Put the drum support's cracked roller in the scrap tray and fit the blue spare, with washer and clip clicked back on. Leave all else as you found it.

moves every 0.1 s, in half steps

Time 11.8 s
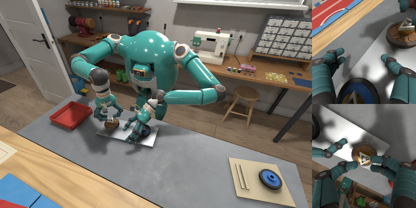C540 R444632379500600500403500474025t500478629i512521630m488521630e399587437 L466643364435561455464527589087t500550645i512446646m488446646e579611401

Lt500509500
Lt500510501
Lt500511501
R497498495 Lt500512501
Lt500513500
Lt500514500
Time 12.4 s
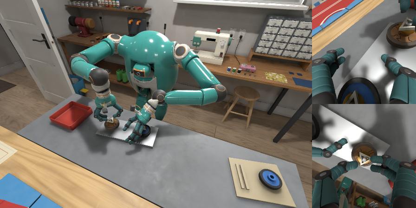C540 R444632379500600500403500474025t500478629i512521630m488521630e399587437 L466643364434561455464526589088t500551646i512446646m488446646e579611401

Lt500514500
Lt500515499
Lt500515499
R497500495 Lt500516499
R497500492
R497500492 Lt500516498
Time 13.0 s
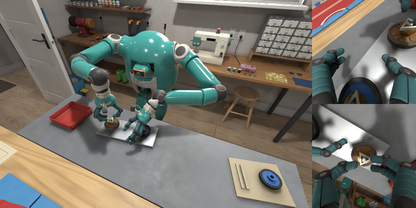C540 R444632379500600500403500474025t500478629i512521630m488521630e399587437 L467642363435561455464527589090t500553646i512446646m488446646e579610401

Lt500516498
Lt500517497
hold
R498502497
R496506498 Lt500517498
R496512498500502500500 Lt500517498
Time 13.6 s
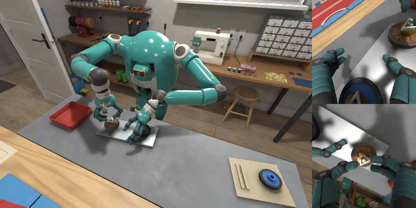C540 R444632379500600500403500474025t500478629i512521630m488521630e399587437 L467642363435561455463527589091t500554645i512446646m488446646e579610401

R496516498
R496518498
R498516497
R498512497t500506500i500496500m500496500 Lt500518497
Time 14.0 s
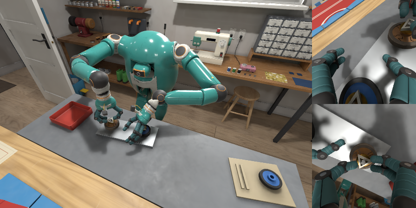C540 R444636379500600500403500475025t500478629i512521630m488521630e398589437 L467642363435561455463527589091t500554646i512446646m488446646e579610401

hold
R498504497i500495500m500495500
Rt500498500i500495500m500495500
Rt500498500
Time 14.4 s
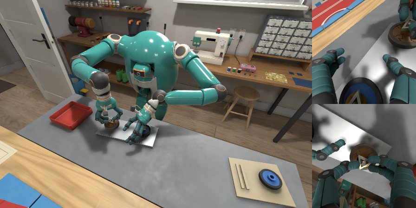C540 R444636379500600500403500475016t500482630i512516630m488516630e399589437 L467642363435561455463527589092t500555645i512446646m488446646e579611401

Ri500495500m500495500
Ri500495500m500495500
Rm500495500
Ri500495501m500495500 Lt500518497
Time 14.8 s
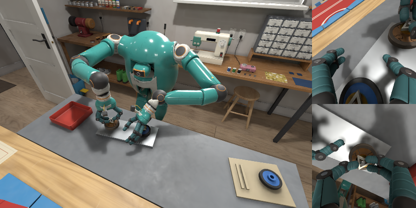C540 R444636379500600500403500475014t500480630i512510630m488512631e398589437 L467642363435561455463527589092t500555645i512446646m488446646e579610401

Ri500500501m500494499
Rt500503499i500500499m500498498
Rt500505498i500499498m500497497
Rt500507497i500497498m500496497
Ri500495498m500494497
Lt500518497
Rt500511494i500491495m500490494
R499500496t500518489i500485491m500483490 Lt500519497
Rt500525482i500479486m500478485
hold
Rt500525481i500478485m500476484 Lt500518497
R498500497t500525481
Ri500478484
hold
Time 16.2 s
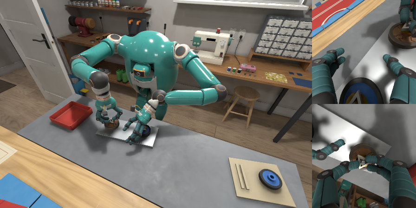C540 R444636379500600500403500475012t500482631i512511632m488513633e398589437 L467642363435561455463527589092t500555645i512446646m488446646e579610401

hold
R499498496
R499494496 Lt500517497
R498490497
R498486497 Lt500517498
R498494497t500526479i500479485
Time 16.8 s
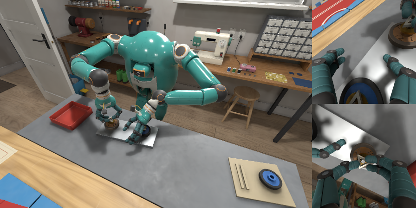C540 R444633379500600500403500475012t500482631i512510632m488512633e398588437 L467642363435561455463527589092t500555645i512446646m488446646e579610401

Rt500523482i500481487m500480486 Lt500516498
Rt500520485i500484489m500482488
Ri500484490
hold
Lt500516498
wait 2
R498504497
R498506497
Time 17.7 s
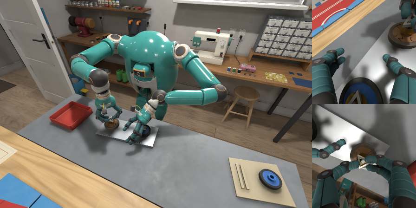C540 R444634379500600500403500475012t500482631i512510632m488512633e399588437 L467642363435561455463527589092t500554646i512446646m488446646e579610401

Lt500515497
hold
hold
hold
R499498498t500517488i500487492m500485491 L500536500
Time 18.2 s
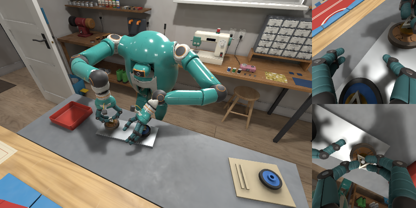C540 R444634379500600500403500475012t500482631i512510632m488512633e399588437 L467642363435561455463527589091t500554645i512446646m488446646e579611401

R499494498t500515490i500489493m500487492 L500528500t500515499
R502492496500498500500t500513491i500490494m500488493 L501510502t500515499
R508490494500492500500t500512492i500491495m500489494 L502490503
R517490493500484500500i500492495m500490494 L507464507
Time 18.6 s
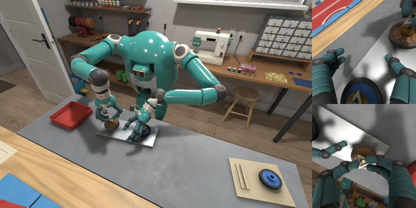C540 R444632378500600500404500473012t500482631i512510632m488512633e399587436 L467641363437563454464528589100t500563645i512446646m488446646e578609400

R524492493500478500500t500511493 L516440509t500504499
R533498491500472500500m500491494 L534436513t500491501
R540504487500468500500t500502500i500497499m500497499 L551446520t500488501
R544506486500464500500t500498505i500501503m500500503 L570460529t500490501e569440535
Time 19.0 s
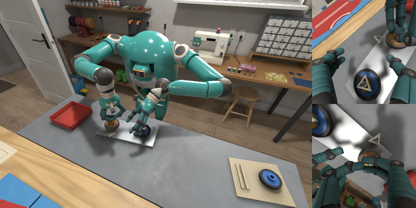C540 R451631376500600500411500454000t500492625i512503627m488504627e406586434 L474628366438563452464531588098t500561645i512446646m488446646e585600402

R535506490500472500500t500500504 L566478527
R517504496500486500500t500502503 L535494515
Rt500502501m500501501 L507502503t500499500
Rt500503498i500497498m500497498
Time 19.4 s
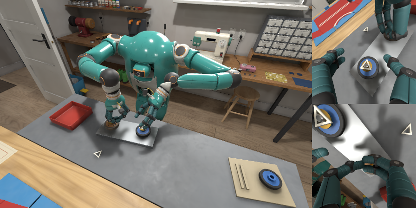C540 R456631375500600500418500443000t500493629i512504630m488504631e410585433 L483625370438563453464531588093t500556645i512446646m488446646e593593407

R500504500t500506495i500493496m500494496
Rt500508494i500492495m500492495
R500500500t500506496i500495497m500495497 L500500500
R497500500t500501498i500500499m500500499 L500500500
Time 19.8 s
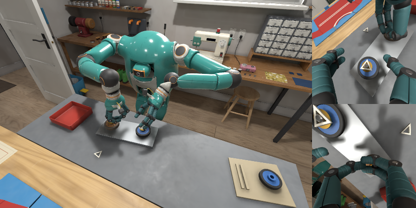C540 R456631375500600500418500443000t500495627i512501628m488501629e410585433 L483625369438563453464531588093t500556645i512446646m488446646e593593407

R496500501t500490502i500512502m500512502
R491504504t500480504i500521502m500521502
R486504505t500479503i500523502m500523502
R482504505
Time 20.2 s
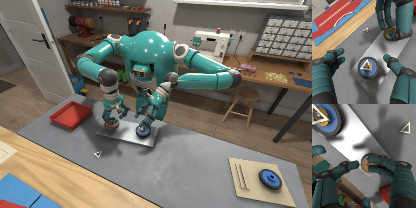C540 R454631375500600500418500443023t500478630i512519630m488519631e408585433 L483625369438563453464531588093t500556645i512446646m488446646e593593407

R480504507
R479504508
R477504506
R479504508
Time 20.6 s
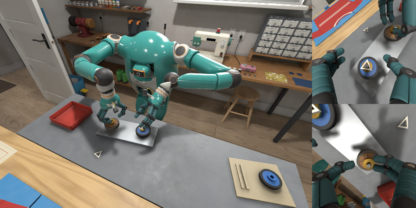C540 R449631377500600500418500443038t500472630i512527631m488527631e404586435 L483625369438563453464531588093t500556645i512446646m488446646e593593407

R479504508
R480504507
R482504505
R488502504
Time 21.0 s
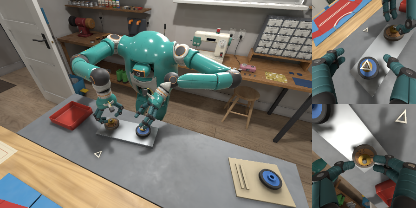C540 R445632378500600500418500443038t500472630i512527631m488527631e400587436 L483625369438563453464531588093t500556645i512446646m488446646e593593407

R492502503
R496502501
hold
hold
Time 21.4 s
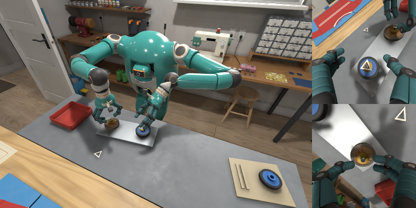C540 R444632378500600500418500443038t500472630i512527631m488527631e399587437 L483625369438563453464531588093t500556645i512446646m488446646e593593407

R500500500
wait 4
R501500502
R502498503
hold
R500500500
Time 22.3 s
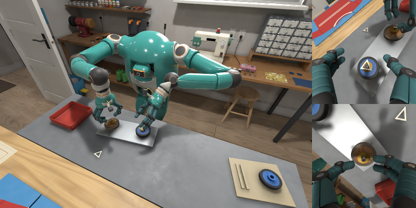C540 R444632379500600500418500443038t500472630i512527631m488527631e399587437 L483625369438563453464531588093t500556645i512446646m488446646e593593407

hold
hold
R500504500
R500510500
R500518500
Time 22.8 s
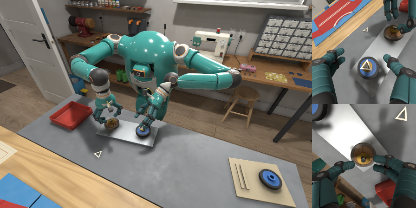C540 R444633379500600500418500443038t500472630i512527631m488527631e399588437 L483625369438563453464531588093t500556645i512446646m488446646e593593407

R500522500
R498524501
R497524500t500504500i500498500m500498500
R499518498t500507500i500495500m500495500
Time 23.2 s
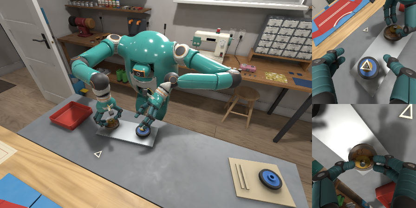C540 R444638379500600500418500443035t500474630i512526631m488526631e398590437 L483625369438563453464531588093t500556645i512446646m488446646e593593407

R502512499i500495500m500495500
R500508500t500499500i500495500m500495500
Ri500495500m500495500
Ri500495500m500495500
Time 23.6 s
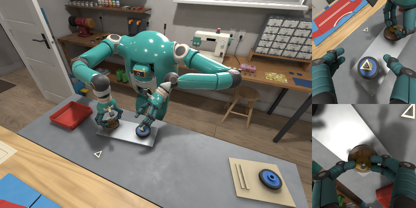C540 R444639379500600500418500443029t500474630i512520631m488520631e399591437 L483625369438563453464531588093t500556645i512446646m488446646e593593407

Ri500495500m500495500
Ri500495500m500500499
Rt500503499i500500499m500499499
Rt500506498i500498499m500497499
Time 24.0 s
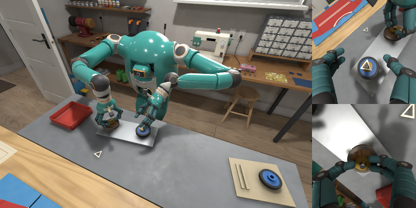C540 R444639379500600500418500443027t500474630i512517631m488519631e398591437 L483625369438563453464531588093t500556645i512446646m488446646e593593407

Rt500508497i500496498m500494498
hold
Rt500507498i500495498m500494498
hold
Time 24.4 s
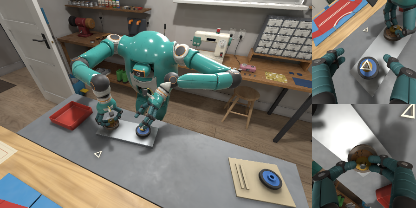C540 R444639379500600500418500443025t500475630i512517631m488518631e398591437 L483625369438563453464531588093t500556645i512446646m488446646e593593407

hold
R500496500
R500492500 L498500501i500501500m500501500
R500484500 L488500504501502502500t500495501i500504501m500504501
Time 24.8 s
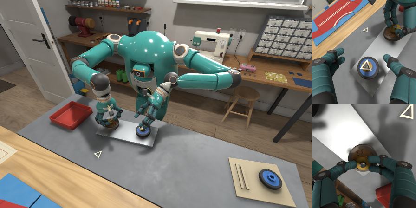C540 R444638379500600500418500443023t500476630i512516630m488517630e399591437 L482625370438563453464531588092t500555645i512446646m488446646e593593407

R499474498t500507497i500496498 L474502508504506502500t500498500i500502500m500502500
R496462498 L457504515508512501500t500494500i500505500m500505500
R492454496t500507496 L440506523512516504500t500501500i500499500m500499500
R484448491496500501500e492464503 L422506528515520507500t500501500i500499500m500499500
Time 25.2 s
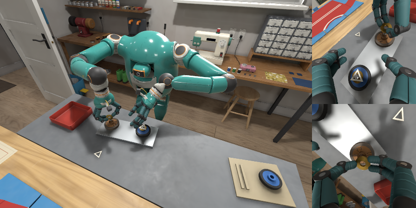C540 R443629378500600500418500443023t500476630i512515630m488517630e399587437 L471626374433564463472524593086t500552645i512449647m488449647e587597403

R476442487490500502500m500495498 L411506530516524506500
R467436484482500503500t500508496i500496499 L416506530516522506500
R460434482475500503500 L428504526513518505500
R456434482469500505500 L449506521510514503500
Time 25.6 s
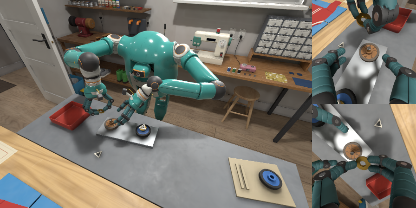C540 R435616374498599484418489444023t500476631i512515630m488516630e394579439 L454627380426565482486512598088t500553645i512448647m488448647e573602396

R455434481466500507500 L468502513505508504500
R455434481465500505500 L485502506
R455438481465500505500
R453438479465500505500
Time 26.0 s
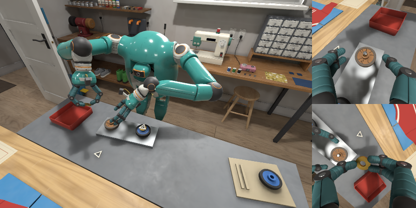C540 R425601369493591459419471449023t500476631i512515630m488516630e384575446 L451628382425564484488511599088t500553645i512448647m488448647e570604395

R453438479463500506500
R456438479463500506500e462484536
R456438479465500505500e467488533 L500500500500502500500
R460444482469498505500e470492531
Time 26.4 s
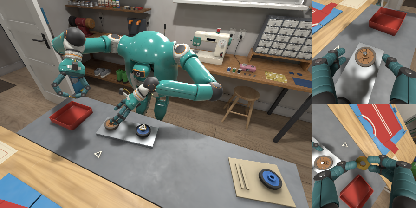C540 R415587364490577437421455459023t500476631i512515630m488516630e377571453 L451628382425564485489511599088t500553645i512448647m488448647e570603395

R467456484473498504500e476496524
R475468488480500502500
R485478493487500502500
R493490497
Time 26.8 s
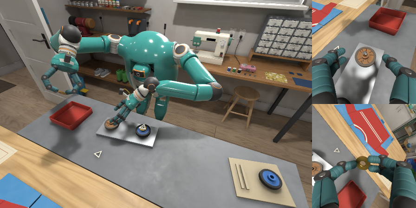C540 R411581362489568427422449465023t500476631i512515630m488516630e373571457 L451628382425564485489511599088t500553645i512448647m488448647e570604395

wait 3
R500500500
Rt500508495i500497499m500496499
hold
hold
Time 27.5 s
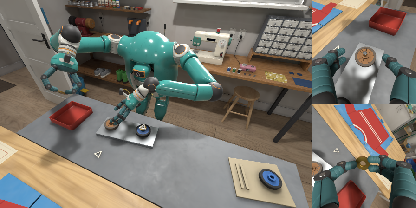C540 R411581362489568427422449465023t500476630i512515630m488517630e373571457 L451628382425564485489511599088t500553645i512448647m488448647e570604395

L497508500t500497500i500502500m500502500
L492516499t500492500i500505500m500505500
L486528498t500497500i500502500m500502500
L482536498t500501500
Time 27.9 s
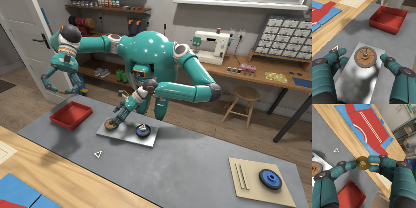C540 R411581362489568427422449465023t500476630i512515630m488517630e373571457 L450631381425564485489511599080t500548645i512451647m488451647e568606395

L482542498i500499500m500499500
L482542498
L486536498
L490526497t500495500i500504500m500504500
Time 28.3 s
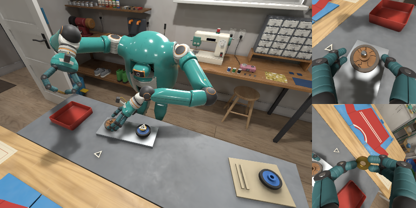C540 R411581362489568427422449465023t500476630i512515630m488517630e373571457 L446640381425564485489511599083t500551645i512451647m488451647e565611396

L494516499t500494500i500505500m500505500e496502501
L497510500i500505500m500505500
Li500505500m500505500
Lt500503500i500505500m500505500
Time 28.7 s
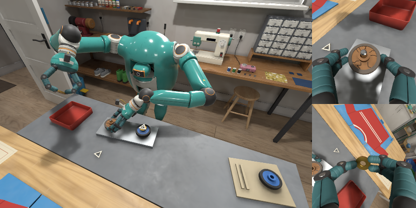C540 R411581362489568427422449465023t500476630i512515630m488517630e373571457 L445642381425564485489511599073t500546645i512456647m488456647e564612396

Li500505500m500505500
Li500505500m500501500
Li500505500m500499500
Li500505500
Li500505500
Lt500496500i500502500m500502500
Lt500489500i500506499m500507500
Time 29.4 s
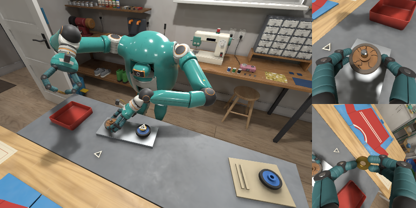C540 R411581362489568427422449465023t500476630i512515630m488517630e373571457 L445642381425564485489511599071t500549645i512464647m488458647e564612396

Lt500483499i500511498m500512499
Lt500482498i500513497m500513498
Lt500482498i500513498m500516498
Lm500517498
hold
Lt500482498m500516498
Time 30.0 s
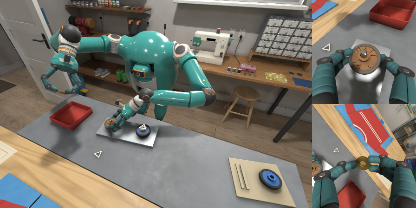C540 R411581362489568427422449465023t500476630i512515630m488517630e373571457 L445642381425564485489511599065t500545645i512466646m488460647e564612396

Rt500508494m500496499
hold
hold
L502494499
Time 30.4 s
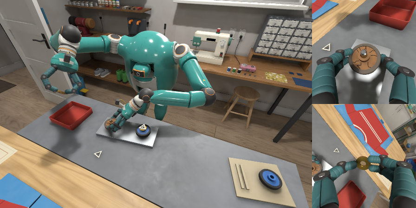C540 R411581362489568427422449465023t500476629i512516630m488517631e373571457 L445642381425564485489511599065t500545645i512466646m488460647e564612396

L500484500
L500470500
L500456500
L500448500
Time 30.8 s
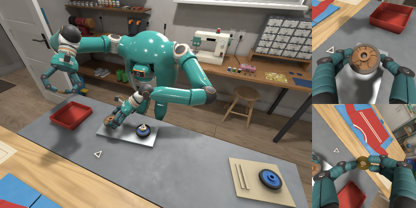C540 R411581362489568427422449465023t500476629i512516630m488517631e373571457 L445635381425564485489511599065t500545645i512466647m488460647e564609395

L498442501
L492444503
L482452505
L466468511502498499500
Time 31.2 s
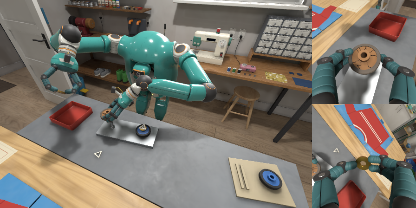C540 R411581362489568427422449465023t500476629i512516630m488517631e373571457 L443624381425564485489511599065t500545645i512466647m488459647e561603393

L450482516502494499500
L431498519500492500500
L415508525500490500500
L406510529500486500500
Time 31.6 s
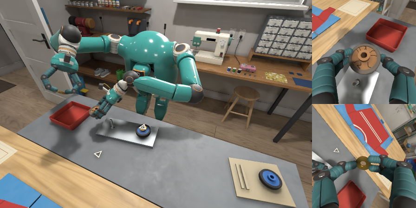C540 R411581362489568427422449465023t500476629i512516630m488517631e373571457 L427624386426565480482510598065t500545645i512466647m488460647e546603390

L404510531500484500500
L403510532500484500500
L403510529500486500500
L403514529498488501500
